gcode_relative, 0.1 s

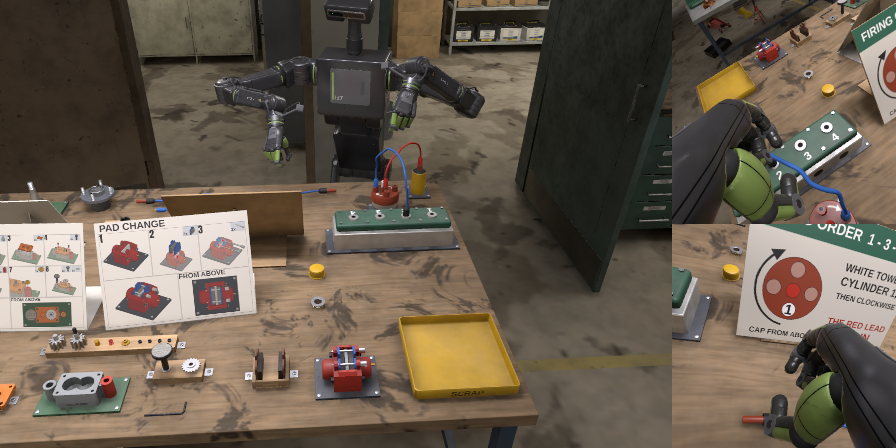R 508 -150 185, 2 31 -95, 100 -9 -1, 14, tips 18 27 106, 17 68 108, 6 44 74, -10 41 66, -22 39 60. L 508 218 354, 2 -31 -95, -100 -8 0, 17, tips 17 -24 107, 17 -70 108, 6 -43 74, -10 -40 66, -22 -39 60. Base. Camera 2204 424 1106, -81 -19 -55, -22 98 0

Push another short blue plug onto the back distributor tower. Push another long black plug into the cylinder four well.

T1 G91 G1 X0.1 Y1.2 Z0.1 A0.0 B0.0 C0.0 S13.7
T2 G91 G1 X0.1 Y1.3 Z-0.3 A0.0 B0.0 C0.0 S17.8
M100 (base) -0.1 -2.6 0.0
